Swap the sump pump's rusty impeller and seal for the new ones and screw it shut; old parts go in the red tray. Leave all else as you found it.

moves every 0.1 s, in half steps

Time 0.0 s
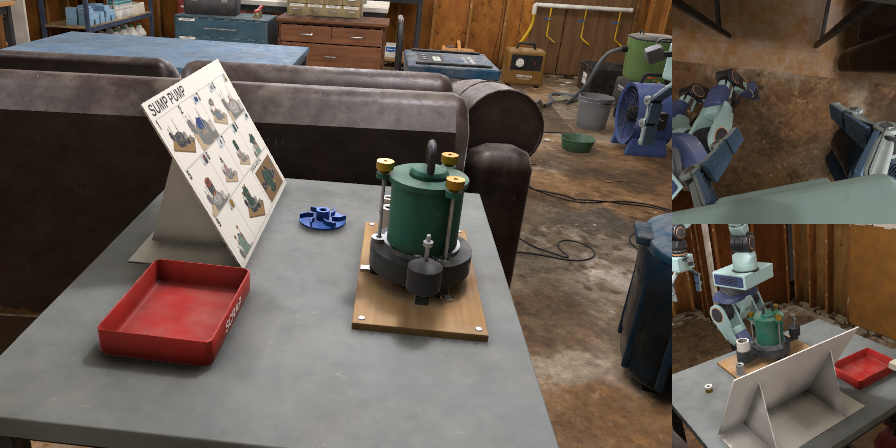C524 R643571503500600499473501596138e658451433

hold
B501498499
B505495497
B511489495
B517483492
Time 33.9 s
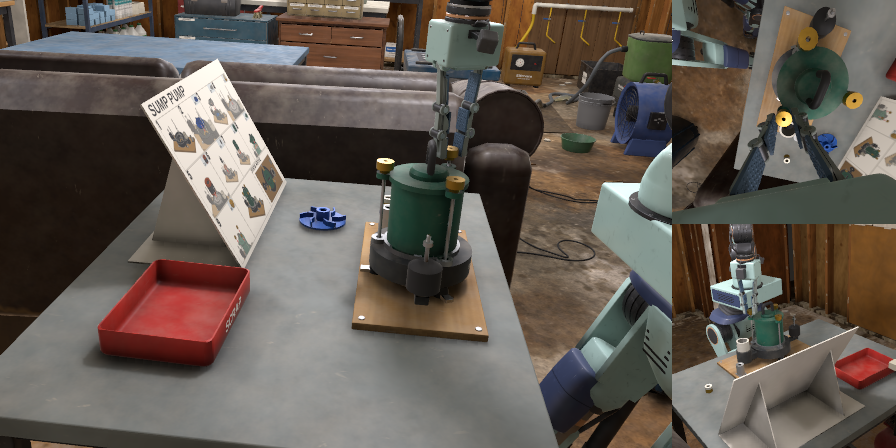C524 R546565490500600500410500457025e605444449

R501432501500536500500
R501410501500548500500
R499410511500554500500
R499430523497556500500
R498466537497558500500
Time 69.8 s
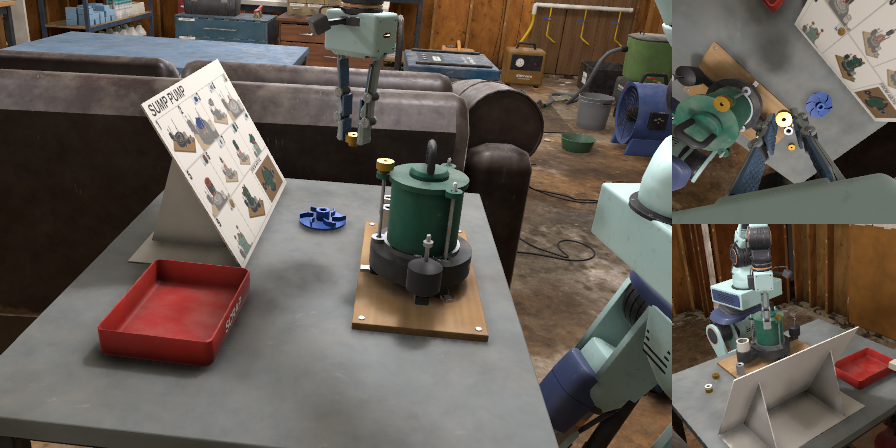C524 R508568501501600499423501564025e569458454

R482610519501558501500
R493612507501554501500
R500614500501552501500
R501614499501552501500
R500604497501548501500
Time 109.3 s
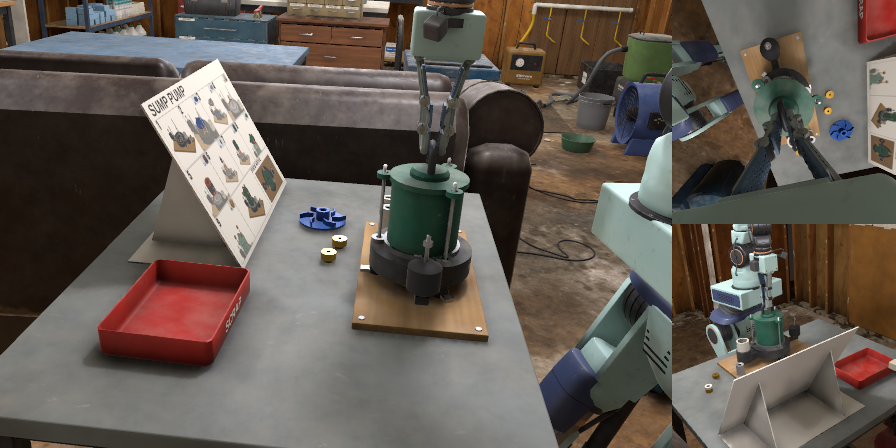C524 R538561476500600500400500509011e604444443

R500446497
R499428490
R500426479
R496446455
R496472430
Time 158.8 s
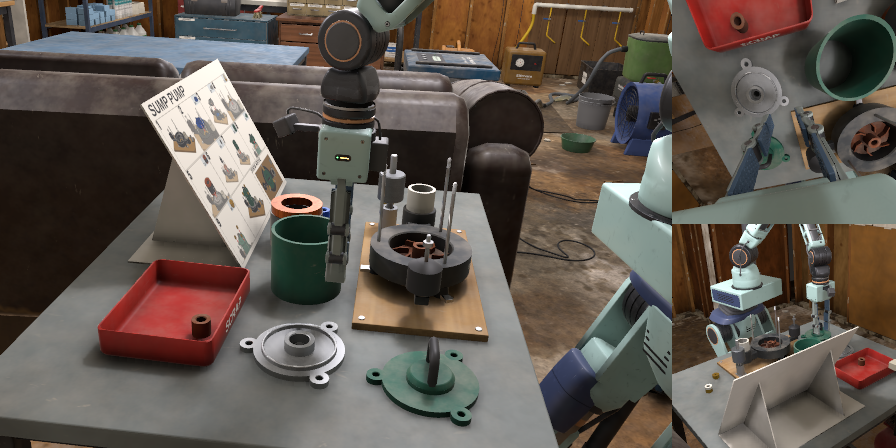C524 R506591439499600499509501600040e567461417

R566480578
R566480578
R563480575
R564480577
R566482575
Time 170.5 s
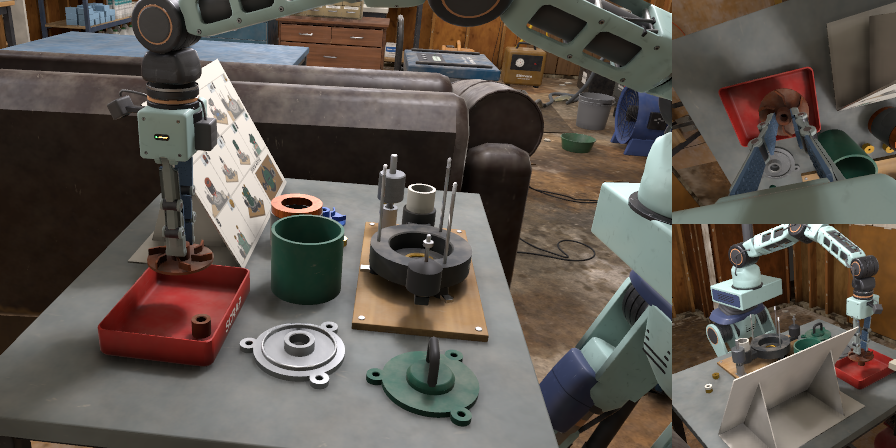C524 R450591446500600500509500600025e533500428

hold
hold
hold
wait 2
R503512500
R504528499
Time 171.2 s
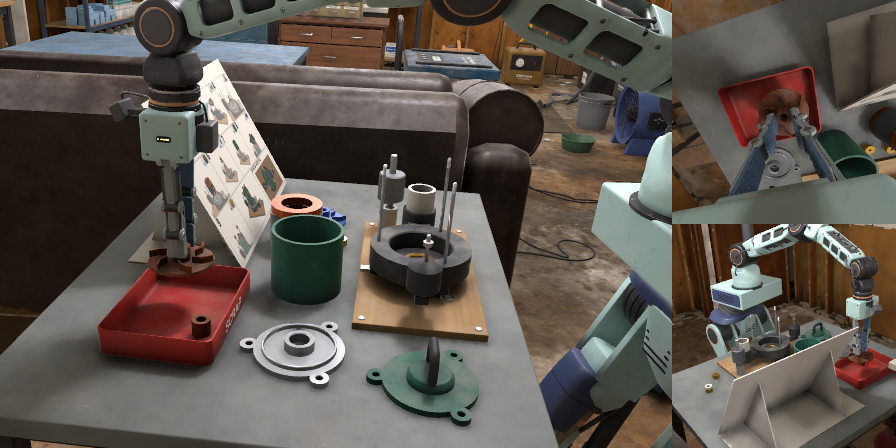C524 R450593446500600500509500600025e533500428

R503550497e493522490
R501562499
R500562500
R499550501
R500532500
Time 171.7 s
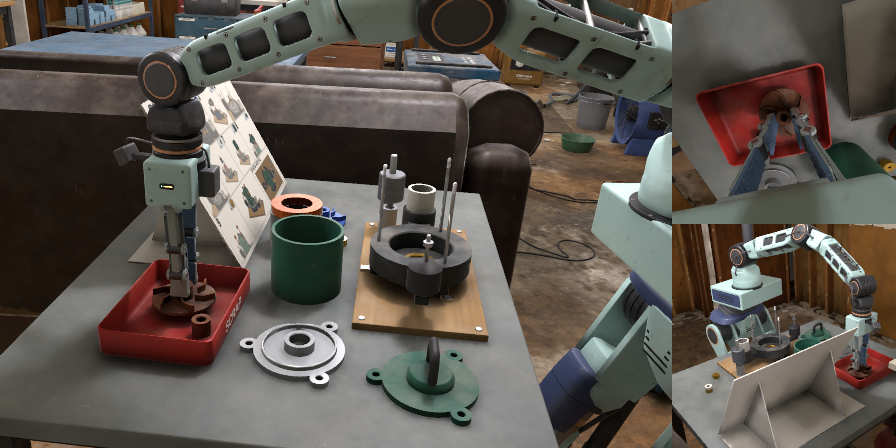C524 R450607446500600500509500600025e531507427

R500516500500500500515
R500504500
hold
hold
hold
hold
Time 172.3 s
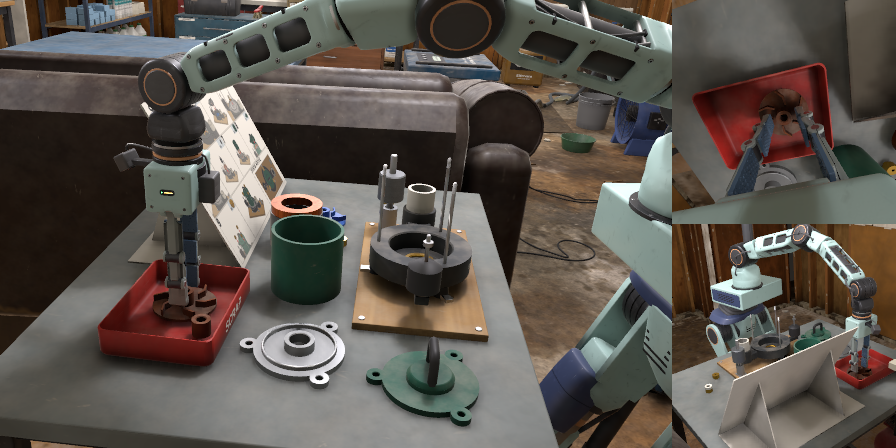C524 R450609446500600500509500600040e531508427

R500486500
R501466501
R507438507
R511418517
R521420538
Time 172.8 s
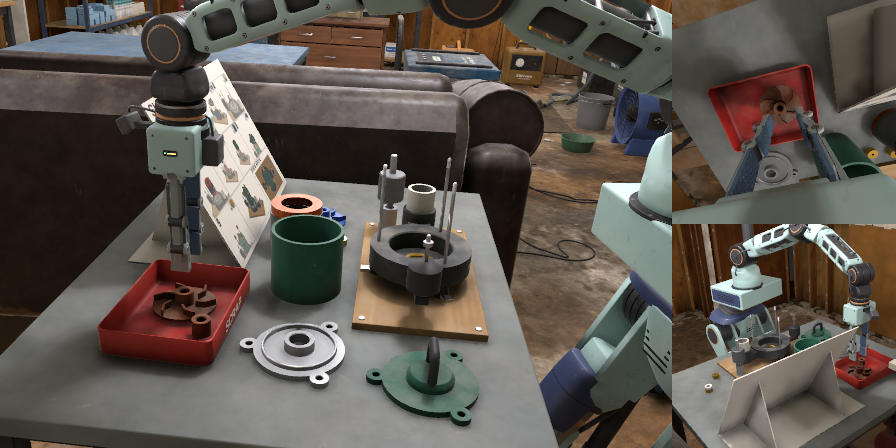C524 R452594449500600500509500600040e533501428

R534442558
R545466576e520452517
R551484589
R552498590
R554502592
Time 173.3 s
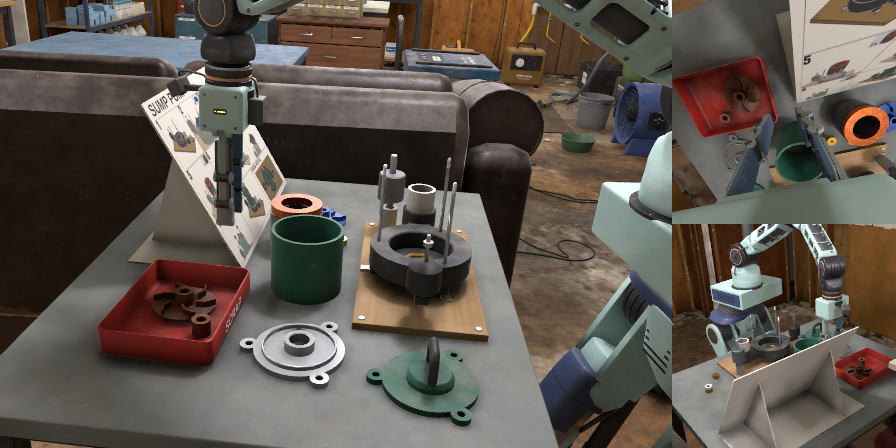C524 R465588471500600500509500600040e538488434

R554504592
R554502592
R552502593
R554502592e510490537
R554502592
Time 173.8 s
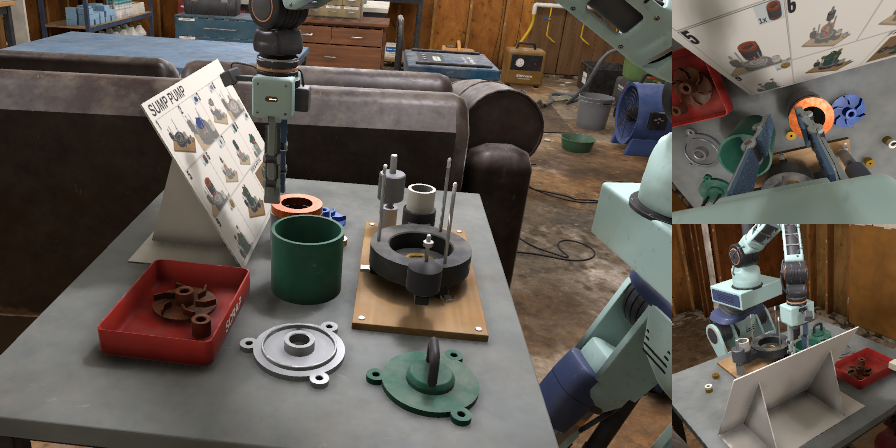C524 R479589496500600500509500600040e542483445

R554504592
R554504592
R554504589
R554508589
R550518584
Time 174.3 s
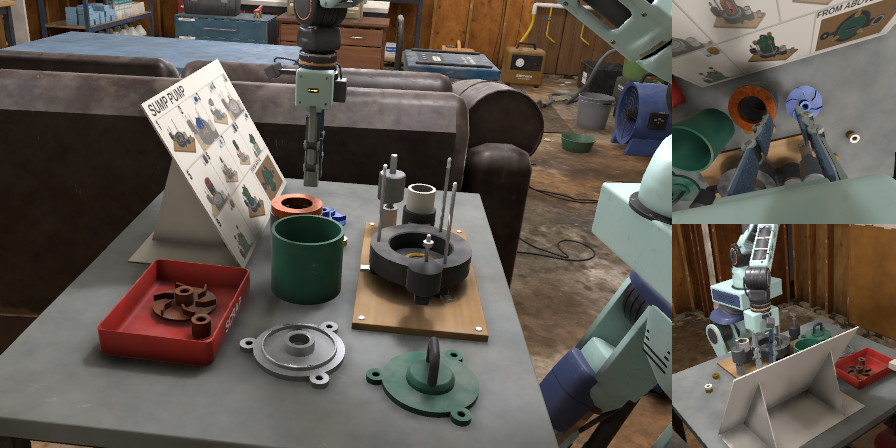C524 R494590521500600499509501600040e544482459

R537538564
R523554544
R513554523e485530516
R507542510
R501522501
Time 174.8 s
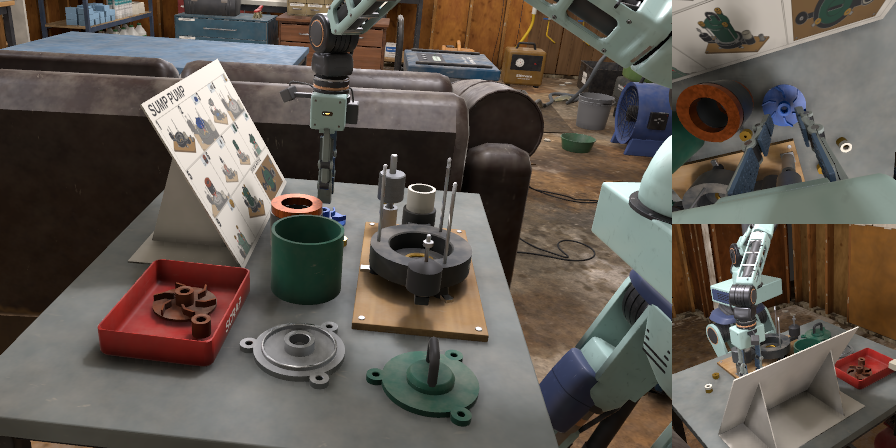C524 R498602529500600499509501600040e543488467

hold
hold
hold
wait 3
R497510500
R496518501
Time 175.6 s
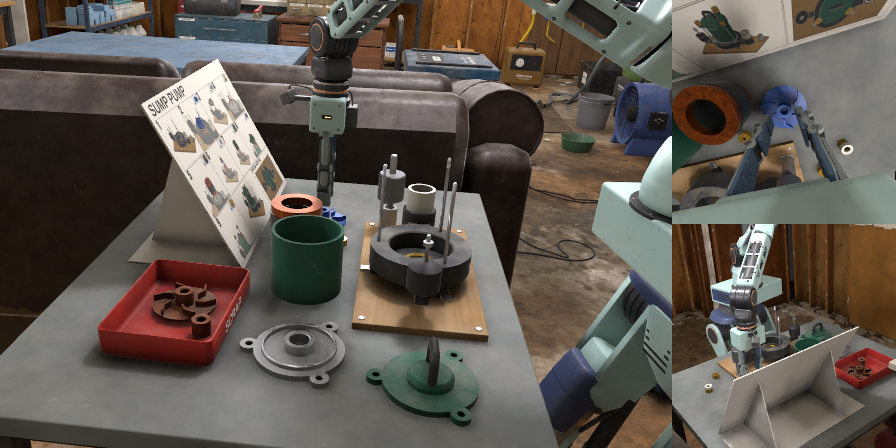C524 R498604529500600500509500600040e542489467

R497530503
R499534501
R500528500
R500516500
hold
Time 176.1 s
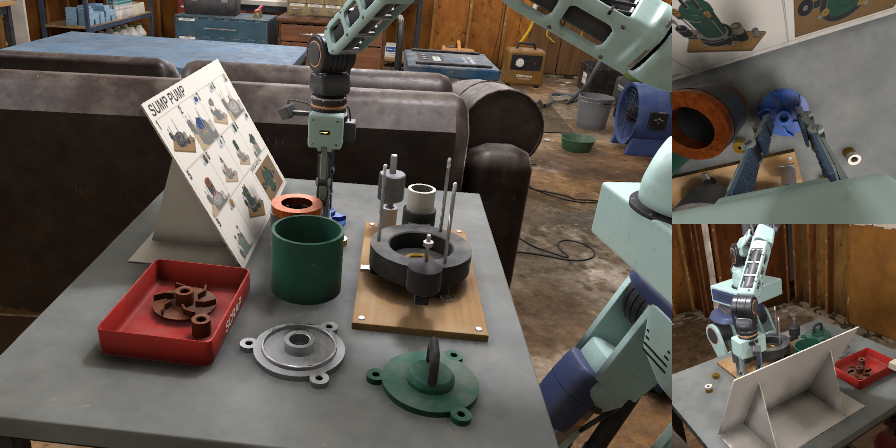C524 R498610530500600500509500600040e541493469

hold
R500500500500500500476
hold
hold
hold
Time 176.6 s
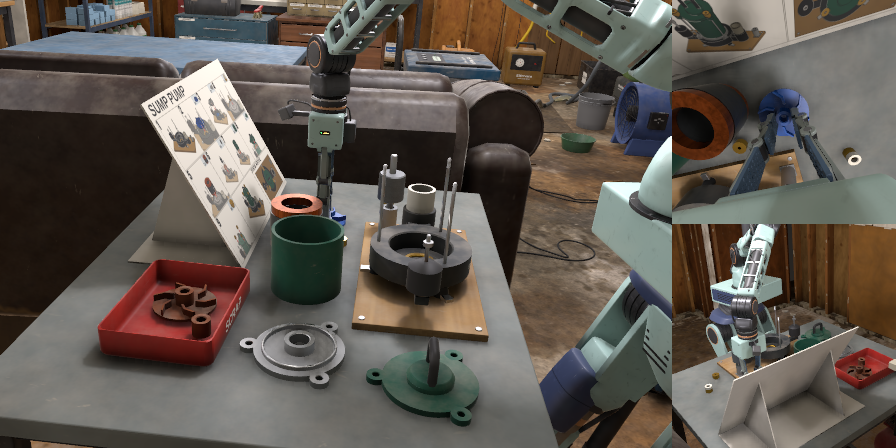C524 R498610530500600500509500600025e541493469

hold
hold
hold
hold
R500490500
R500476500
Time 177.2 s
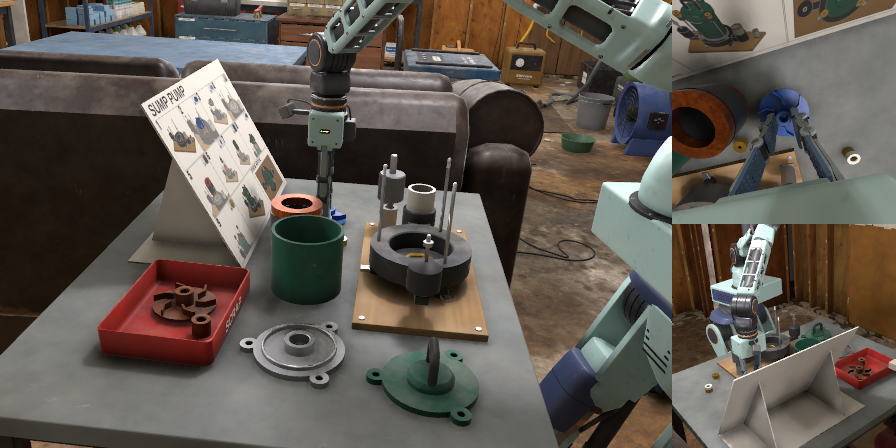C524 R498609530500600500509500600024e541493469

R500444500
R501412499
R505394493
R508390488e528446469
R518394475
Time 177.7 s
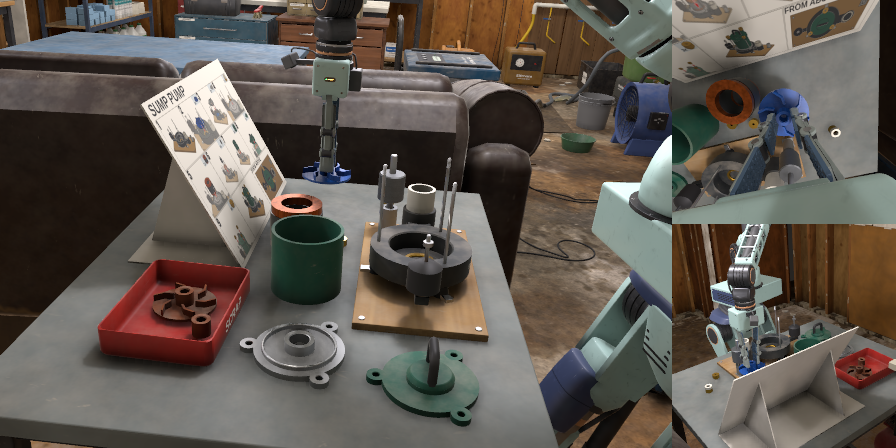C524 R499584528499600500509500600024e547481464

R530400459
R542414442
R551430429
R559446419
R562456414
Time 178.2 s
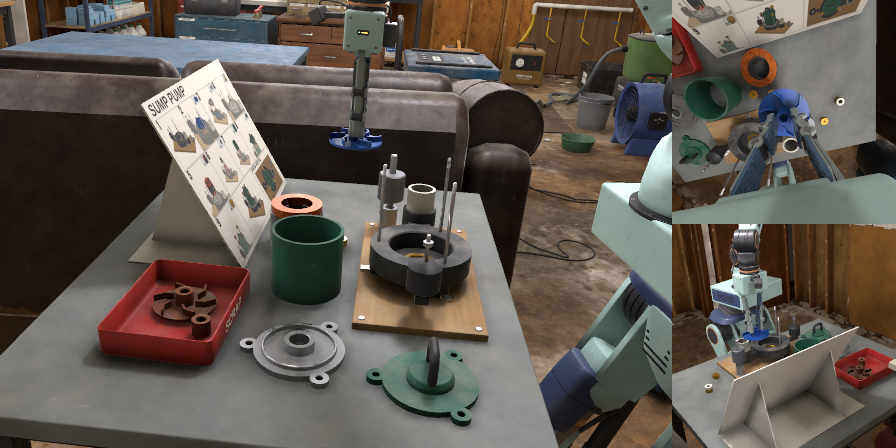C524 R512564510499600500509500600024e563461450

R564460412
R564464412
R564468412
R564472412
R559492419
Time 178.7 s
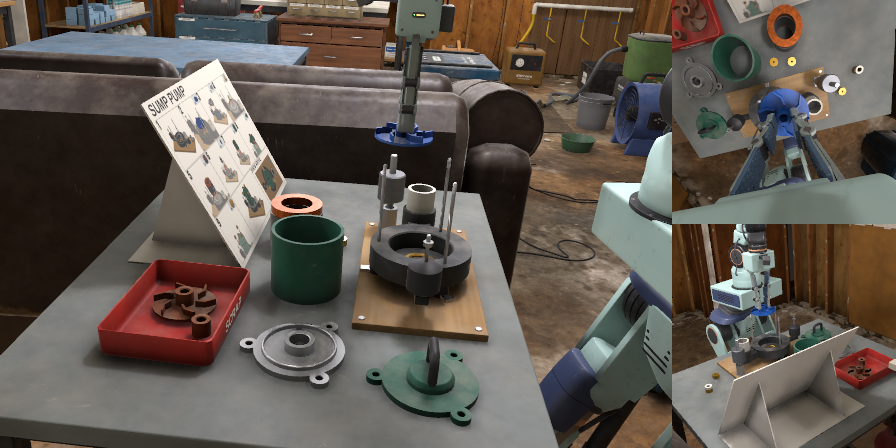C524 R530555487499600501509499600024e591446441

R553520427
R538556447
R526584463
R511604479e433516477
R502608493e408526476
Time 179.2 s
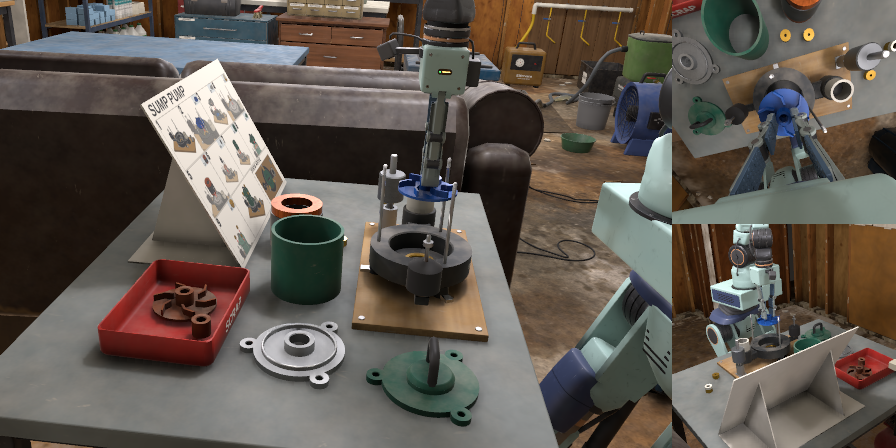C524 R538575476501600500509500600024e594446439

R500608500
R500598503
R500572503
R500548503
R500524500
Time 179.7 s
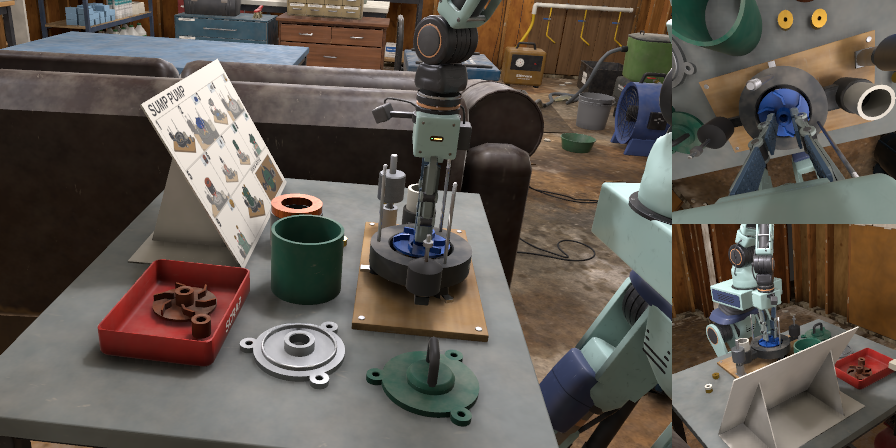C524 R538596476501600500509500600024e573454439

hold
hold
hold
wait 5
R500502500
R500506500
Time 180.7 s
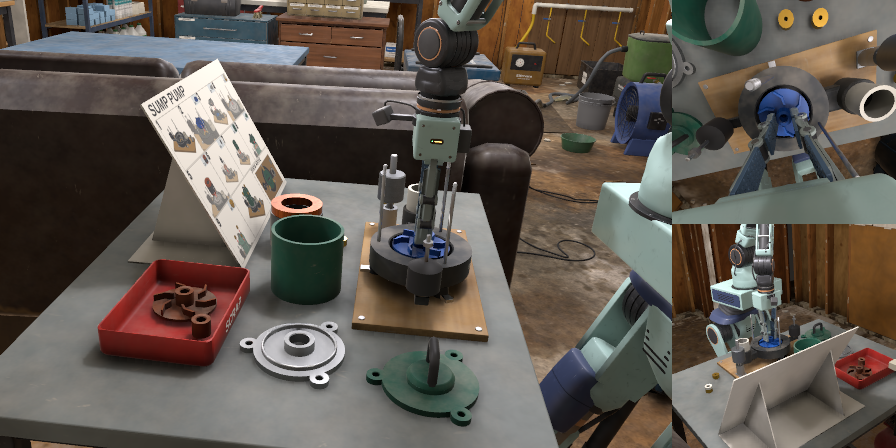C524 R538596476500600500509500600024e572454439

R500508500
R500510500
R500510500
R500512500
R500512500
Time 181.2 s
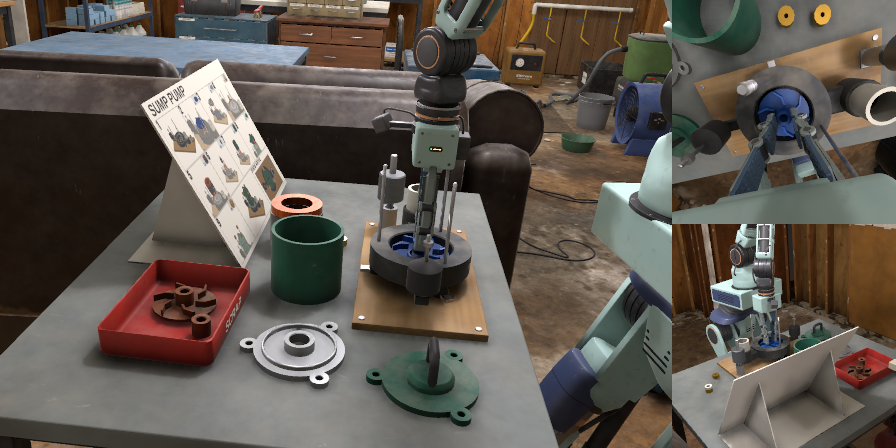C524 R538599476500600500509500600024e570455440

R500512500
R500510500
R500508500
hold
hold
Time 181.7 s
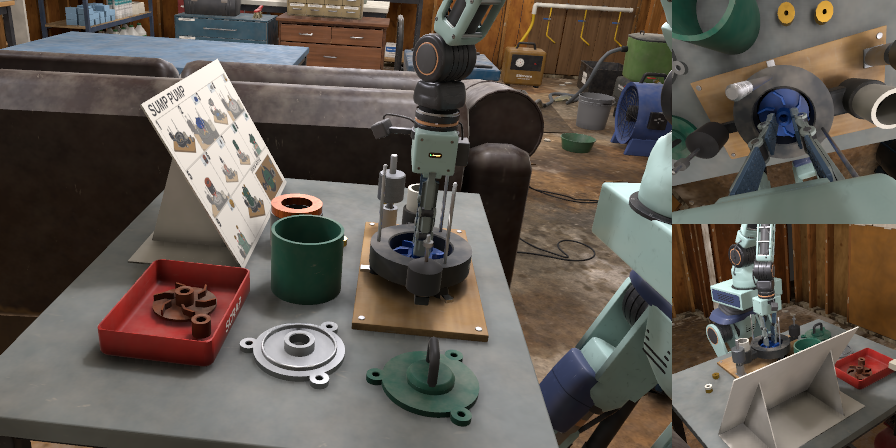C524 R538601476500600500509500600024e568457441

R500500500500500500515
hold
hold
hold
R500496500
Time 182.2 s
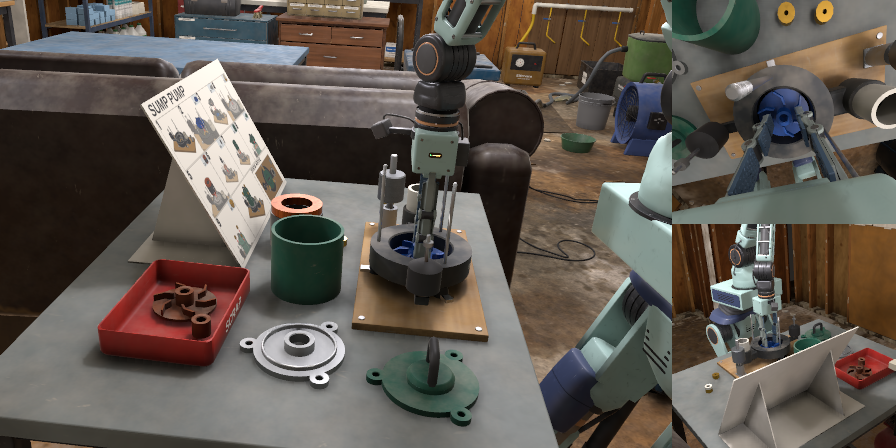C524 R538601476500600500509500600040e568457441

R500482500
R499460499
R493428493
R485410484
R472414466
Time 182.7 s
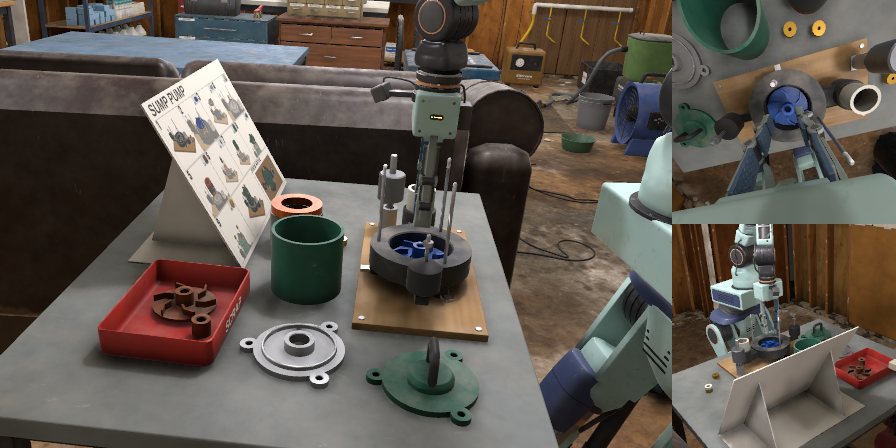C524 R535585473500600500509500600040e580450437

R457430450500500500516
R444458432e511498468
R434484422
R427502417
R427510417
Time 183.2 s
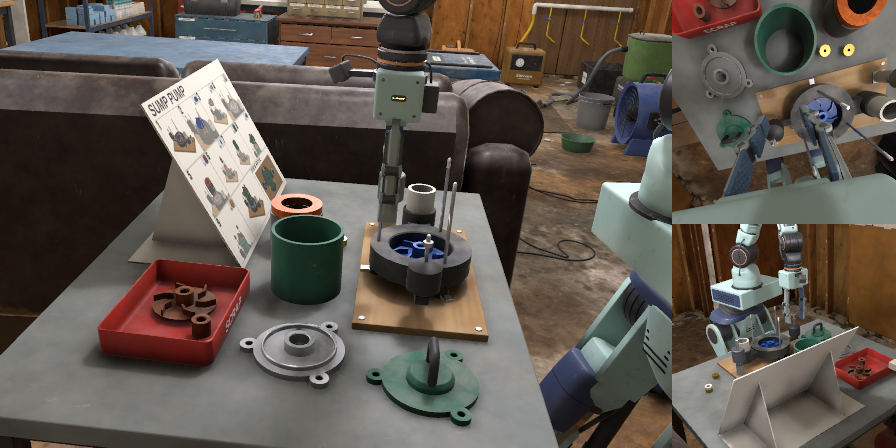C524 R519578454500600501509499600056e582450428

R430512417
R430514415
R429520416
R431530422
R437550428
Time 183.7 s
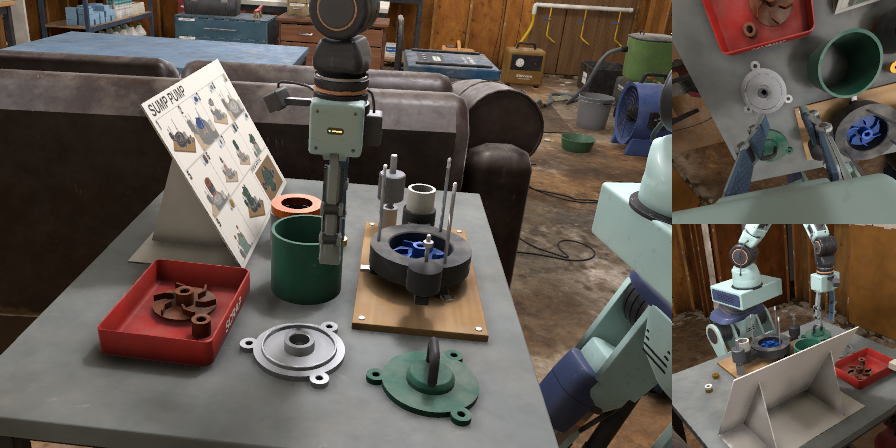C524 R500584432501600501509499600056e569459417

R449566441
R462580459
R477584475e453552478
R491570490
R497546497
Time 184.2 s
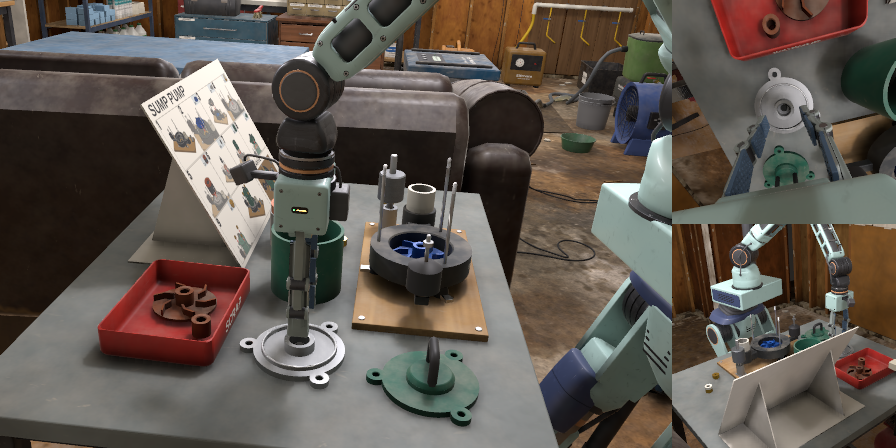C524 R493603423501600501509499600056e556473409

R499520501
hold
hold
hold
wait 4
R500516500
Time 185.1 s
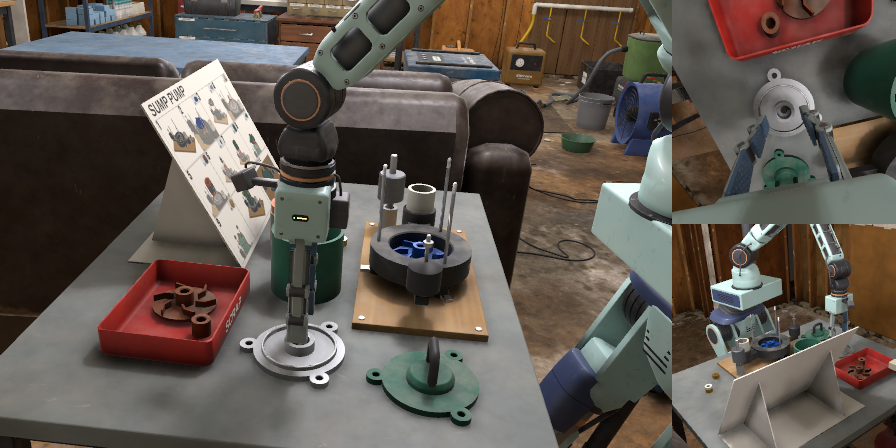C524 R493605423500600500509500600056e555474410

R500530500
R499532501
R499526501
R500520500
R500512500
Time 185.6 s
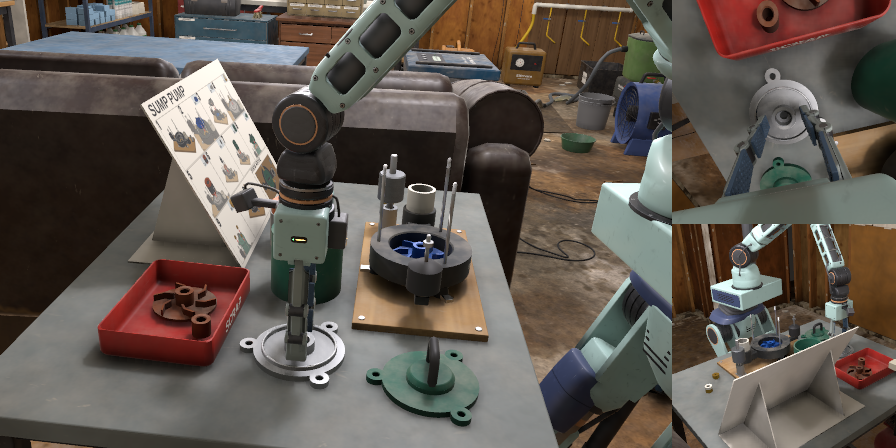C524 R493612423500600500509500600056e552478410

R500506500
hold
hold
R500500500500500500473
hold
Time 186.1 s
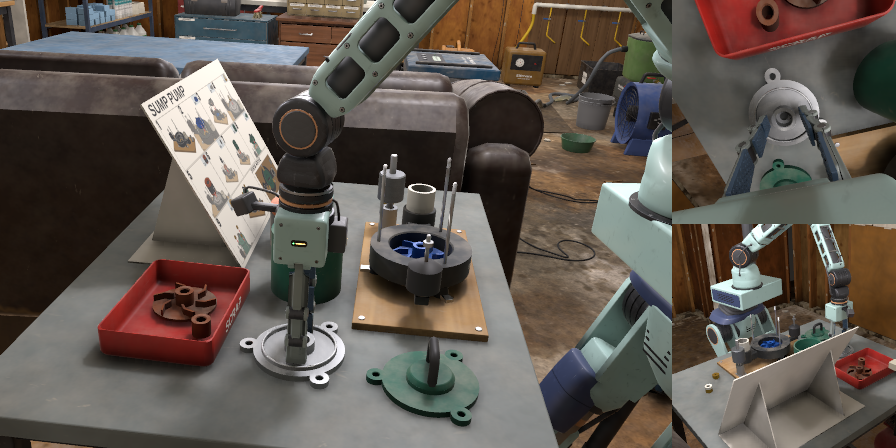C524 R493613423500600500509500600048e551478410

hold
hold
hold
hold
hold
